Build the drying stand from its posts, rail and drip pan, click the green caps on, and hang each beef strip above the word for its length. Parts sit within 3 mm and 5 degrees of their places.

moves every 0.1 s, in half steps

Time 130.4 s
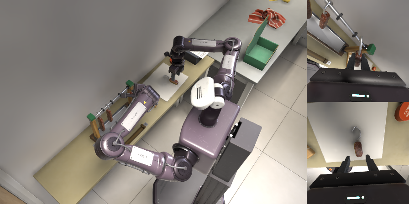C556 R545842528501600499559500581049e614760512 L479792458466572561515440579016e465731353

R514526497502492502500 L482522475488514531500e506486507
Re500510500 L483524477486514532500e506490507
R502502498 L482524475486514530500
R502498498500500500500 L483522477484514530500
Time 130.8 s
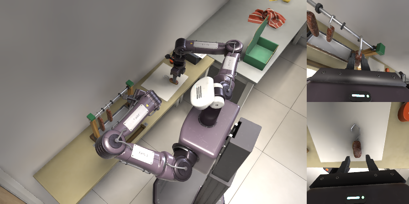C556 R547846528500600500556500583049e616763511 L475798453456569558536454581016e467728354

L481522477484514530500
L479524480484514530500
L477524480484512530500
L478522482484512530500
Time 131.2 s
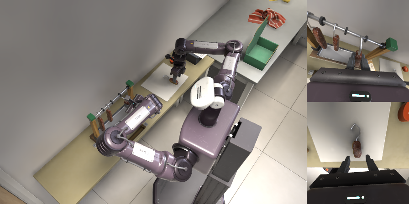C556 R547846528500600500556500583049e616763511 L470803449447565555553475581016e468727357

L478520482483512528500
L476520485483512528500
L474518493487510523500e504500520
L469510507493506514500e501502512
